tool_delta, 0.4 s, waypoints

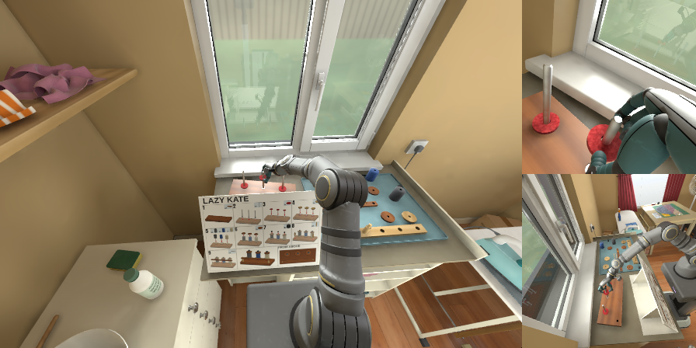R 9 614 609, -43 90 -7, -15 0 99, 21, tips 13 16 91, 14 62 92, 5 37 57. Base. Camera 717, 0 69 72, 100 0 0

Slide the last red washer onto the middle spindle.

R471500558500500500496t500502499i500496499m500500499 B500500500
